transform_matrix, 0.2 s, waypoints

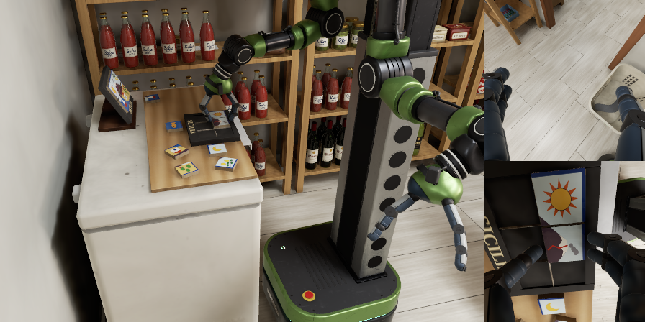R 398 -160 905, -2 -1 -100, -100 6 2, 55, tips 0 -36 145, 12 36 147, -12 36 147. L 242 653 1012, 55 50 -67, 58 -81 -13, 126, tips 0 75 145, 12 -74 147, -12 -74 147. Base. Camera 684 1091 1536, -23 -81 -53, -96 28 -1
right matrix: -0.062 -0.998 -0.022 0.398 -0.998 0.062 -0.006 -0.160 0.007 0.022 -1.000 0.905; gripper: 0.055; thumb: 0.000 -0.036 0.145; index: 0.012 0.036 0.147; middle: -0.012 0.036 0.147
left matrix: 0.606 0.579 0.546 0.242 0.319 -0.805 0.500 0.653 0.729 -0.129 -0.673 1.012; gripper: 0.126; thumb: 0.000 0.075 0.145; index: 0.012 -0.074 0.147; middle: -0.012 -0.074 0.147
base: 0.000 0.000 0.000

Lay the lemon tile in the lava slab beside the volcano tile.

right matrix: -0.079 -0.996 0.040 0.399 -0.997 0.079 0.005 -0.154 -0.008 -0.039 -0.999 0.926; gripper: 0.064; thumb: 0.000 -0.041 0.145; index: 0.012 0.040 0.147; middle: -0.012 0.040 0.147
left matrix: 0.606 0.579 0.545 0.242 0.318 -0.805 0.500 0.653 0.729 -0.130 -0.672 1.012
